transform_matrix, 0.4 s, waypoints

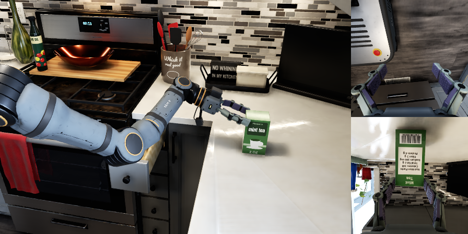R 531 -698 1041, 1 -94 -34, 100 2 -1, 69. L 108 279 449, 10 7 -99, 2 100 8, 106. Camera -395 -664 1527, 86 19 -48, 21 -98 0
right matrix: -0.011 1.000 0.014 0.531 0.341 0.017 -0.940 -0.698 -0.940 -0.006 -0.342 1.041; gripper: 0.069
left matrix: -0.995 0.024 0.099 0.108 0.031 0.997 0.075 0.279 -0.096 0.077 -0.992 0.449; gripper: 0.106

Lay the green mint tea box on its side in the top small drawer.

right matrix: -0.152 0.974 0.165 0.532 0.395 0.213 -0.894 -0.648 -0.906 -0.071 -0.417 1.074; gripper: 0.067
left matrix: -0.995 0.024 0.100 0.108 0.031 0.997 0.074 0.279 -0.098 0.077 -0.992 0.449
